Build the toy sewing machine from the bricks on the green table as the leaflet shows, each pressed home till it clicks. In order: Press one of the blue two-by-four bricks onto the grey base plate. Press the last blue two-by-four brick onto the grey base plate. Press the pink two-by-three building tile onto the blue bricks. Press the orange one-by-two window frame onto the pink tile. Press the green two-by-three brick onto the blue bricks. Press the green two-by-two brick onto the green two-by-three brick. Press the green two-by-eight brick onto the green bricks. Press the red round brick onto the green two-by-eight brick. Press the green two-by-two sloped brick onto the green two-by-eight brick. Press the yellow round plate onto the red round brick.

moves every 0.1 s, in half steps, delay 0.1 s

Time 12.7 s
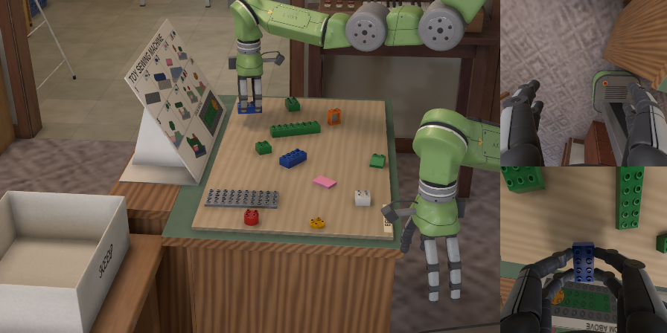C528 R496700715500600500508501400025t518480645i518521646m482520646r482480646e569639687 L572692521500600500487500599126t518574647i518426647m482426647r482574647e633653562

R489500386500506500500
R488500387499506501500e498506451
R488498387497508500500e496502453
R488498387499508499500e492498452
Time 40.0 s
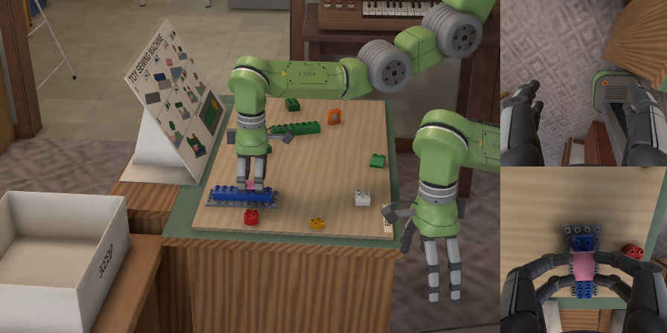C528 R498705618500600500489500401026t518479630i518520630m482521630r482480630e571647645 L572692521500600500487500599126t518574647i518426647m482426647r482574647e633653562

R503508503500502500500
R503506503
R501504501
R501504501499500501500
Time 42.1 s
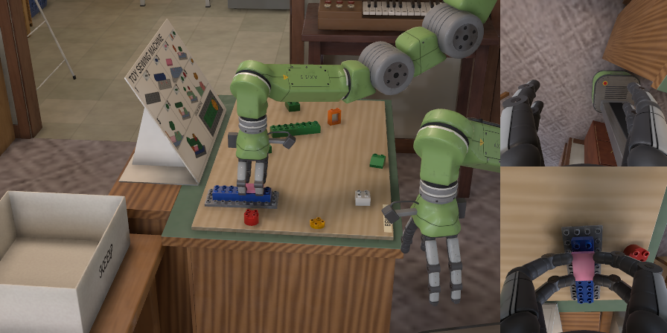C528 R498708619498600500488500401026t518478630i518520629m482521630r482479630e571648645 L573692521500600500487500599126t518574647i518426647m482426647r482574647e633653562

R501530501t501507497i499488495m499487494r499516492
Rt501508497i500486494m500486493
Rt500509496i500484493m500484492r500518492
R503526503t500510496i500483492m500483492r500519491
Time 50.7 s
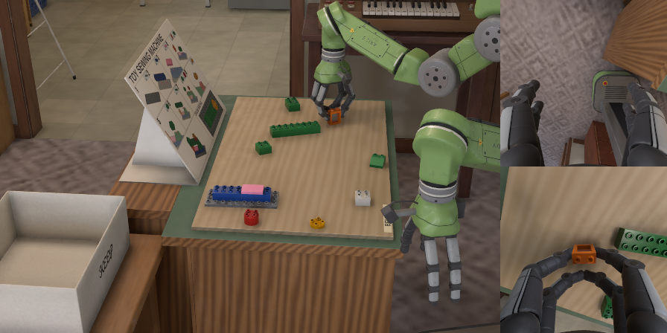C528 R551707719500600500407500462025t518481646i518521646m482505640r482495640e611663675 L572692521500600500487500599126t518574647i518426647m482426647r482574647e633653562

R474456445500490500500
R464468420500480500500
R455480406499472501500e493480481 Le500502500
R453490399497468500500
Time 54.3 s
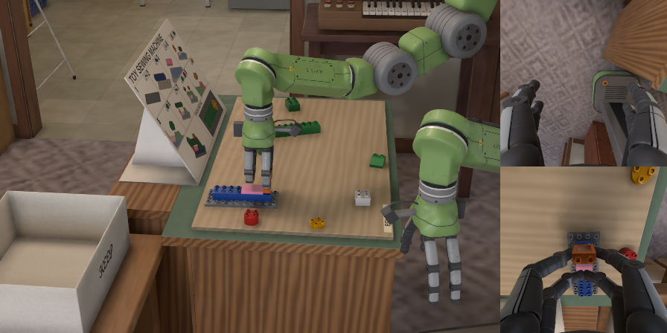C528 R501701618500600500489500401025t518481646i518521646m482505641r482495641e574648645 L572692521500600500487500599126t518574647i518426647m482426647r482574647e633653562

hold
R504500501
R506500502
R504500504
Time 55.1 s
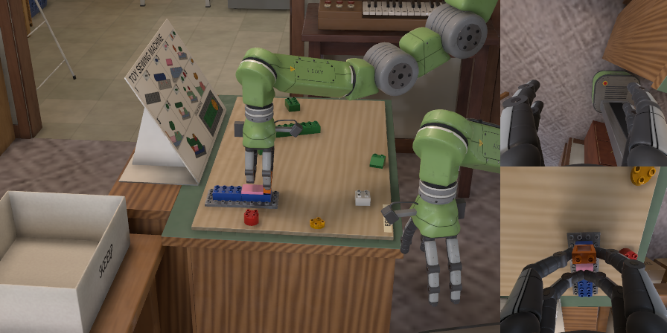C528 R502701619500600500489500401025t518481646i518521646m482505641r482495641e574649645 L572692521500600500487500599126t518574647i518426647m482426647r482574647e633653562

R499500501
R500502500
R501506501
R503512500
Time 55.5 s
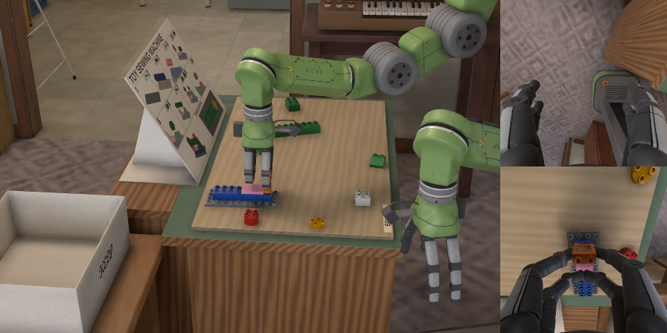C528 R501701619500600500489500401025t519481646i518521646m482505641r482495641e573648645 L572692521500600500487500599126t518574647i518426647m482426647r482574647e633653562

R501518501
R501520501
R501524501
R501526501
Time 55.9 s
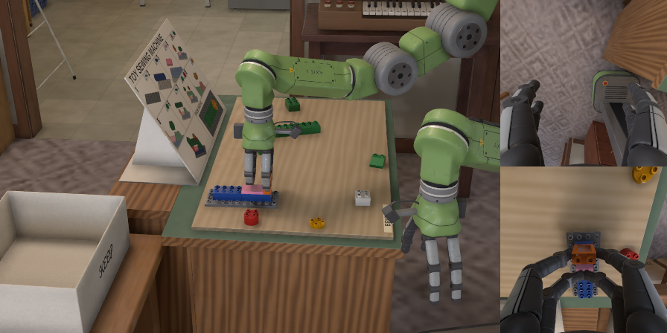C528 R501702619499600500489500401024t519481646i518521646m482505641r482495641e573649645 L573692521500600500487500599126t518574647i518426647m482426647r482574647e633653562

hold
hold
R501512501t500524490i500466485m500482490r500518490
R501500501t500509497i500487496m500493497r500507497
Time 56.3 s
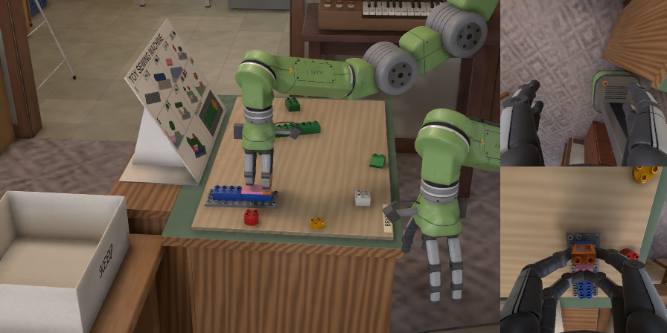C528 R501702618500600500489500401024t519480646i518521646m482505641r482495641e573648645 L573692521500600500487500599126t518574647i518426647m482426647r482574647e633653562

R501498501t500499500i500500501m500501500r500499500
Rt500499500i500501500
Rt500499500i500501500m500501500r500499500
Rt500499500i500501500m500502500r500498500
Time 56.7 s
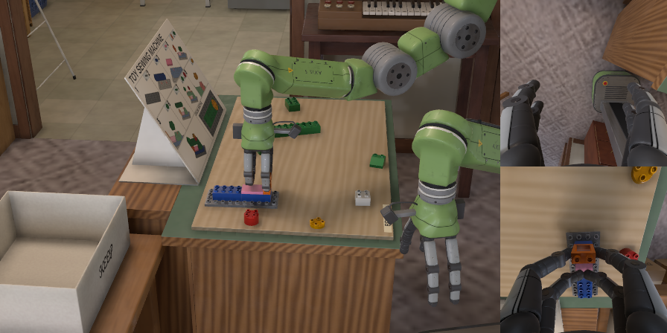C528 R501702618500600500489500401029t519478646i518523647m482507642r482493642e573649645 L572693521500600500487500599126t518574647i518426647m482426647r482574647e633653562

Rt500495499i500505499m500508501r500492501
R503492500500500500500t500487500i500512500m500520504r500481504 L496496507
R501482501t500489500m500521504r500479504 L486494519
R501466501t500494500i500506500m500517503r500483503 L470490540500506500500
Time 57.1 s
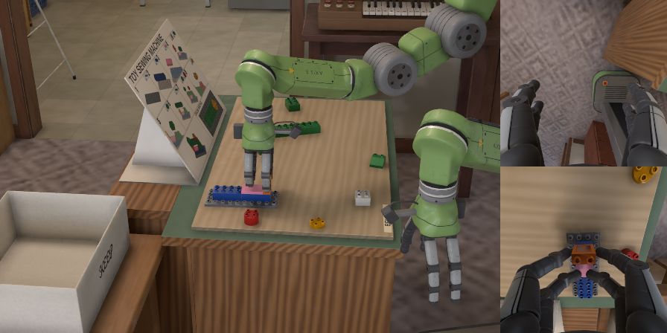C528 R501701618500600500489500401044t519470646i518530646m482518644r482482644e573648645 L572692522500600500487500599126t518574647i518426647m482426647r482574647e633653562

R501452501t500500501i500501500m500510501r500490501 L454488558500514500500
R501452501m500505501r500495501 L442484574500520500500
R501462501m500503501r500497501 L436484585501524501500
R501478501 L437484592501526501500
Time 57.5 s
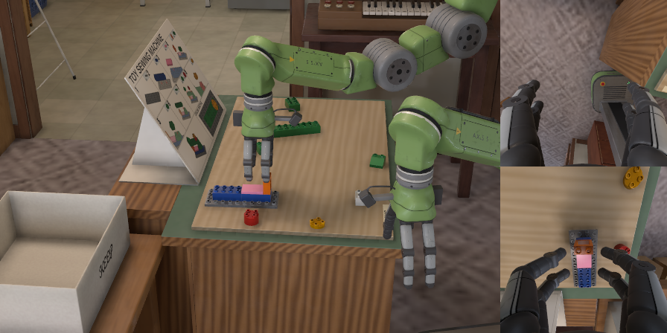C528 R501693618499600500489500401051t519467647i518534646m482531646r482469646e573646645 L563690532501600500495500600126t518574647i518426647m482426647r482574647e630651562

L442484596501528501500
L448484598501528501500
L452484602501528501500
L458484604501528501500
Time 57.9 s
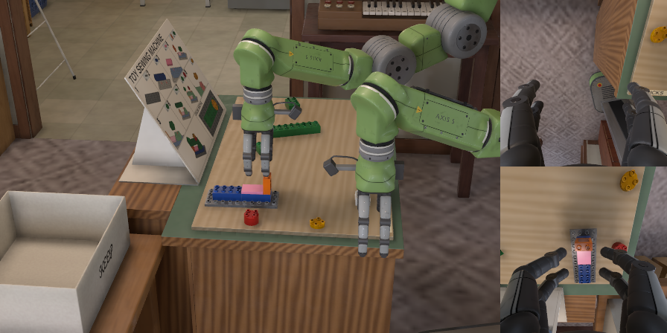C528 R501691618500600500489500401050t519467647i518533646m482533647r482467647e572644645 L549687553501600500517500599126t518574647i518426647m482426647r482574647e621646565

L464486607501528501500
L469488601501524501500
L474488595501520501500e465496525
L482490578501514501500
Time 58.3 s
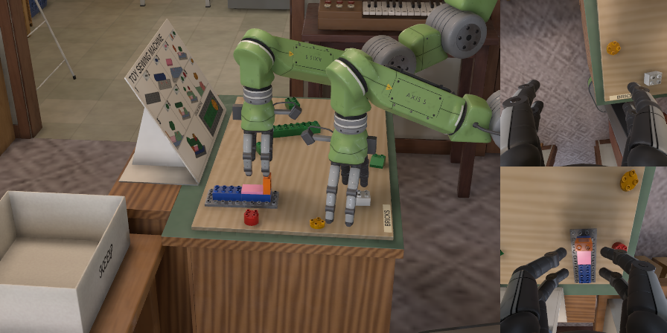C528 R501691618500600500489500401050t519467647i518533646m482533647r482467647e572644645 L541684575501600499534500594126t518574647i518426647m482426647r482574647e614643569

L488494556
L495496530
hold
hold
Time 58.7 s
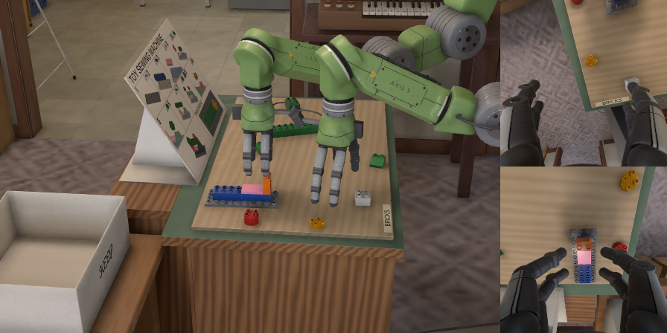C528 R501691619500600500489500401050t519467647i518533646m482533647r482467647e572645645 L539683585500600500539500592126t518574647i518426647m482426647r482574647e612643572

hold
hold
hold
hold
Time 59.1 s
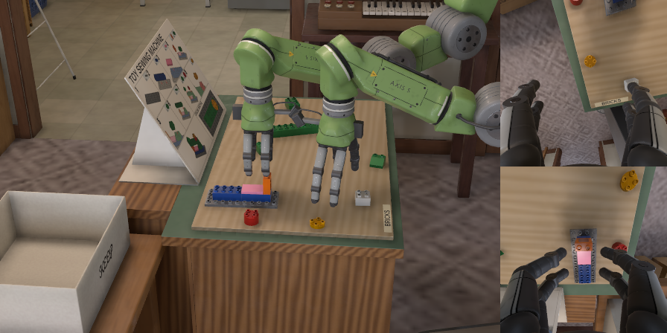C528 R501691618500600500489500401050t519467647i518533646m482533647r482467647e572645645 L539683585500600500539500592126t518574647i518426647m482426647r482574647e612643572

hold
L504498501 B500499502
B501495513
B501489529
B502483542
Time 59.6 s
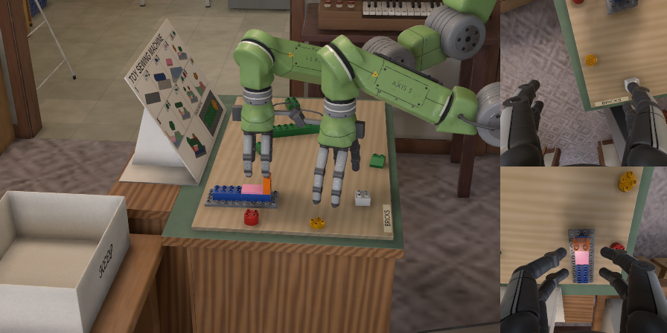C528 R501691616500600500491500400050t519467647i518533646m482533647r482467647e572645644 L540683583500600500537500593126t518574647i518426647m482426647r482574647e612643572

B502482543
B502487531
hold
hold
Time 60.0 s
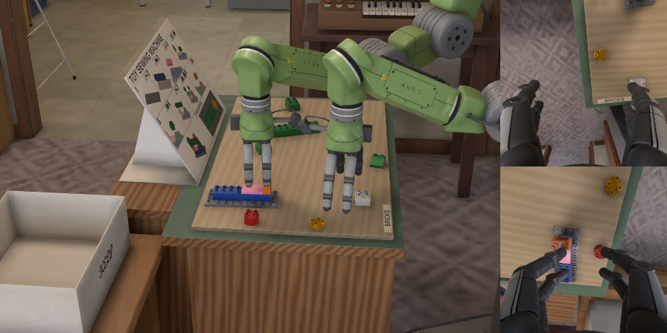C528 R500691607500600500502500400050t519467647i518533646m482533647r482467647e568645641 L542683578500600500527500596126t518574647i518426647m482426647r482574647e616643574

hold
hold
hold
hold
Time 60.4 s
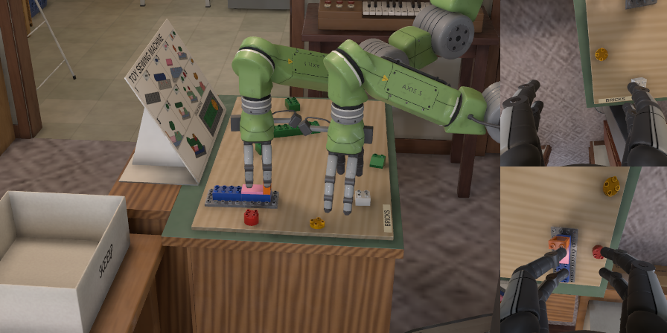C528 R501691606500600500502500400050t519467647i518533646m482533647r482467647e568645641 L542683577500600500527500596126t518574647i518426647m482426647r482574647e616643574

hold
hold
hold
hold
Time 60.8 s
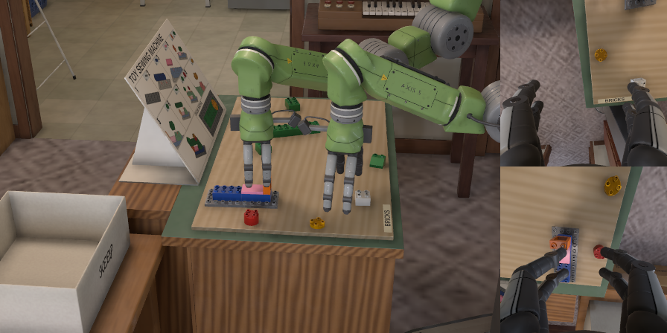C528 R500691607500600500501500400050t519467647i518533646m482533647r482467647e568645641 L542683578500600500527500596126t518574647i518426647m482426647r482574647e616643574

R506498514
R509500532500502500500
R513502560500506500500
R516502581500512500500
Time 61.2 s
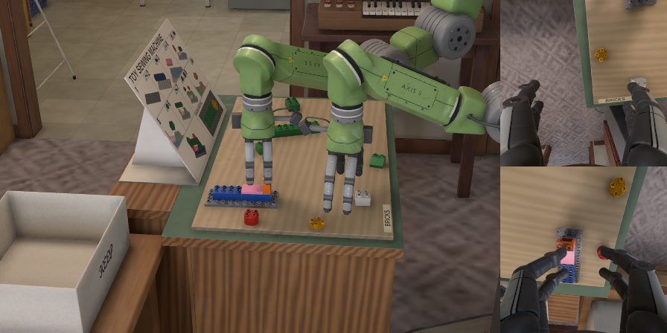C528 R501691611500600500501500400050t519467647i518533646m482533647r482467647e569646643 L542683578500600500527500596126t518574647i518426647m482426647r482574647e616643574

R520502598500520500500
R523502606500528500500
R525504608501534499500
R525504608501538499500
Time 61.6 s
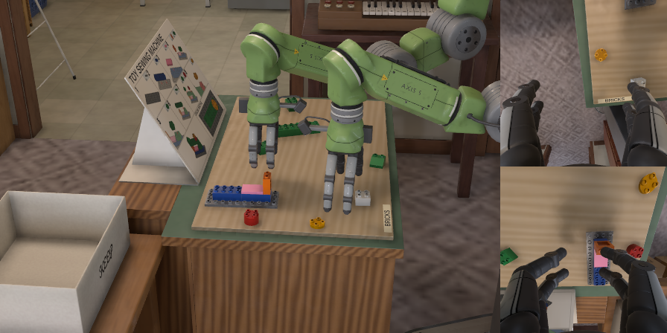C528 R505691631499600499485499401050t519467647i518533646m482533647r482467647e575650653 L542683578500600500527500596126t518574647i518426647m482426647r482574647e616643574

R522502608501538499500
R523502609501538499500
R523504609501538499500
R523504609501538499500
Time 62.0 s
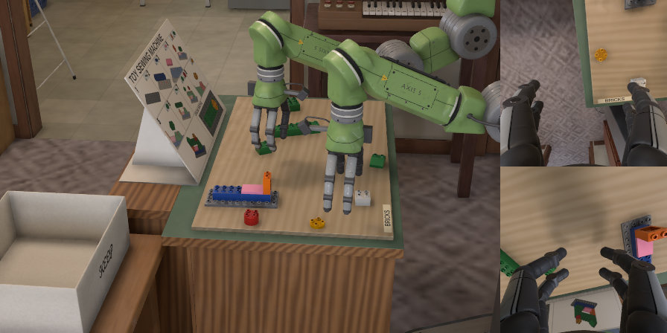C528 R509692653500600500459499409050t519467647i518533646m482533647r482467647e581653662 L542683578500600500527500596126t518574647i518426647m482426647r482574647e616643574

R522502608500538500500
R523504606501538499500
R523504606503536500500
R523502606503536500500
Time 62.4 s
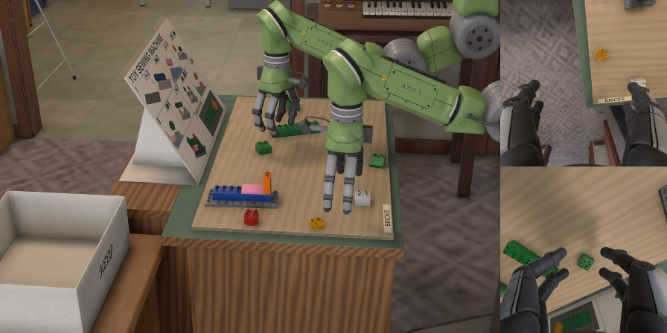C528 R513693675500600499436499423050t519467647i518533646m482533647r482467647e586655669 L542683578500600500527500596126t518574647i518426647m482426647r482574647e616643574

R523502606500538500500
R525502608500538500500
R525502608503536500500
R522502608503536500500
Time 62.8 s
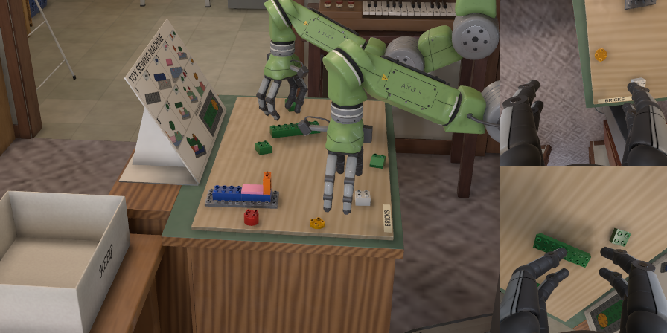C528 R518694700500600499417499445050t519467647i518533646m482533647r482467647e588656678 L542683578500600500527500596126t518574647i518426647m482426647r482574647e616643574

R522502605501538499500
R523502606500538500500
R523502606501534501500
R523502603503530500500
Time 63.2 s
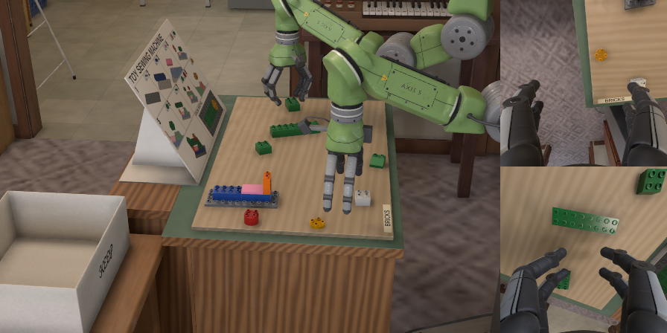C528 R522695720500600499406499466050t519467647i518533646m482533647r482467647e587656684 L542683578500600500527500596126t518574647i518426647m482426647r482574647e616643574

R523504598503522500500
R519508587503514500500
R515514561501506501500
R509514535
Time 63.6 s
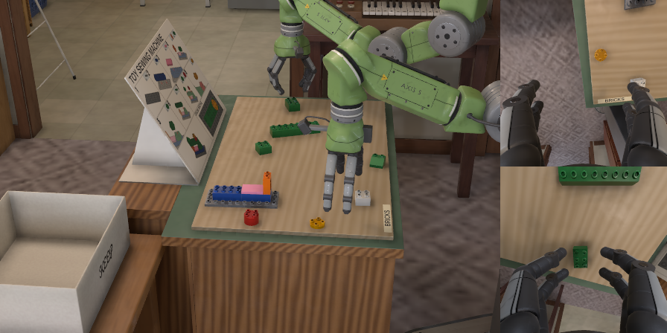C528 R526697739500600500402500479050t519467647i518533646m482533647r482467647e584656693 L542683578500600500527500596126t518574647i518426647m482426647r482574647e616643574

R505510512
hold
hold
hold
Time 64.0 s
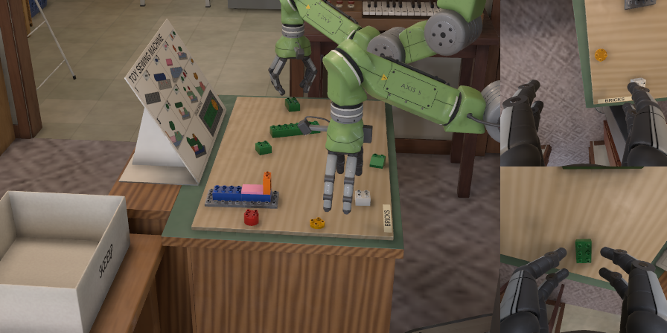C528 R526699742500600500402500479050t519467647i518533646m482533647r482467647e584657696 L542683578500600500527500596126t518574647i518426647m482426647r482574647e616643574

hold
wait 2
R503496497
R504496496
hold
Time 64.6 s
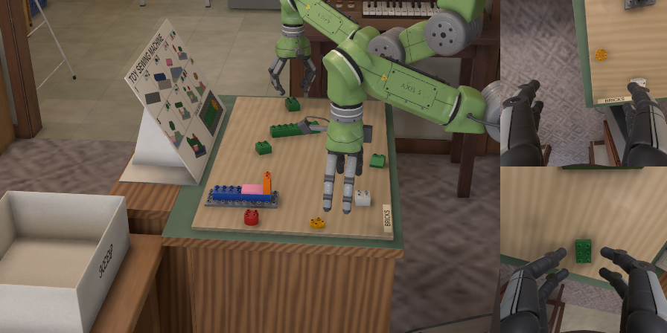C528 R526699742499600500402499479050t519467647i518533646m482533647r482467647e584657695 L542683578500600500527500596126t518574647i518426647m482426647r482574647e616643574

hold
Re503464497
Re503464497
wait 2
R503510500500502500500
R503522500
R501534499
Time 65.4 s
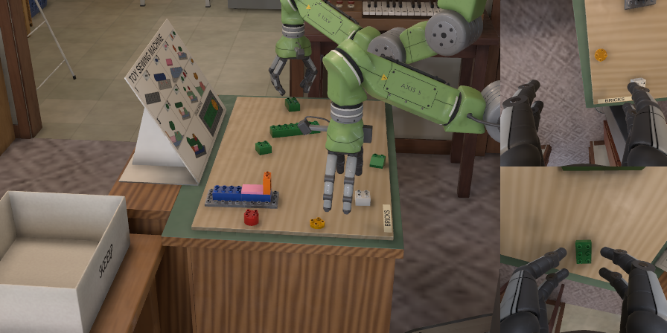C528 R526700742500600500402500480050t519467647i518533646m482533647r482467647e585658695 L542683578500600500527500596126t518574647i518426647m482426647r482574647e616643574

R501542499
R503536500
R503524500500500500500
R501510499
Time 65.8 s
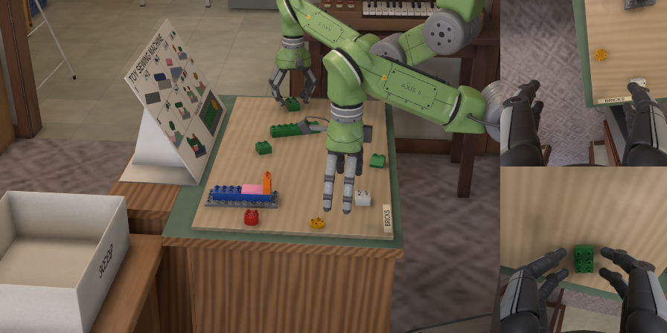C528 R526707742500600500402500480050t519467647i518533646m482533647r482467647e585660695 L542683578500600500527500596126t518574647i518426647m482426647r482574647e616643574

hold
hold
hold
R503500500t500507500i500495500m500494500r500506500
R503502500t500512500i500489500m500489500r500511500
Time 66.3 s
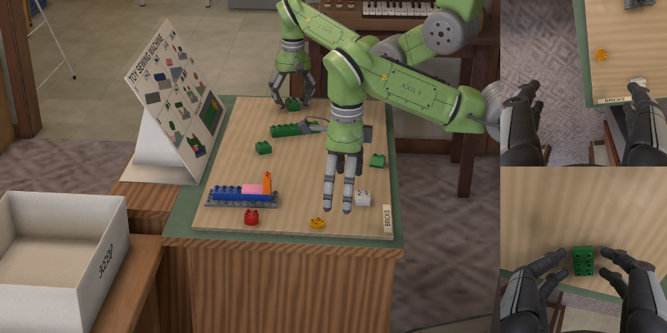C528 R526709742500600500402500480050t519467647i518533646m482533647r482467647e585661695 L542683578500600500527500596126t518574647i518426647m482426647r482574647e616643574

Rt500513500i500488500m500488500r500512500
Rt500506499i500489500m500493500r500510500
Rt500504500i500495500m500495500
Rt500507498i500493498m500492498r500507498
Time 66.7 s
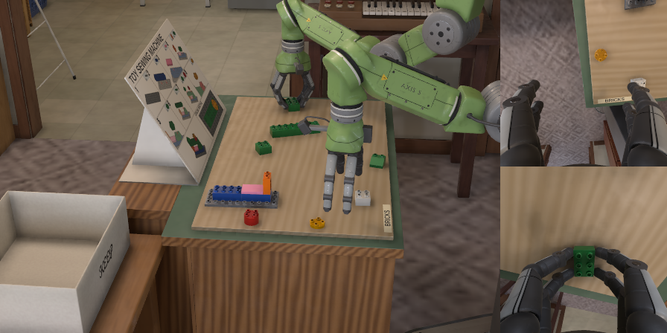C528 R526709742500600500402500480029t519479647i518524647m482523647r482478647e585661695 L542683578500600500527500596126t518574647i518426647m482426647r482574647e616643574

Rt500517494i500480492m500479492r500520492
Rt500524489i500469485m500468485r500531485
R501496499t500520491i500473488m500473488r500526488
R501482496t500518492i500475489m500474489r500524489
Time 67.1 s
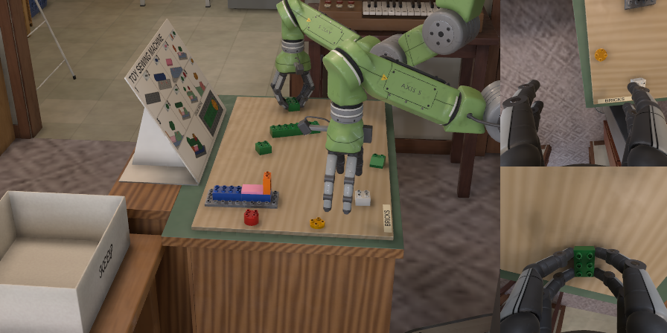C528 R526709742500600500402500480025t519481646i518522646m482521646r482480646e585661695 L542683578500600500527500596126t518574647i518426647m482426647r482574647e616643574

R499468489i500475490r500524490
R489456464500496500500i500474489
R479454436500490500500
R468466410500480500500t499519492i500473488m500473488r500525489
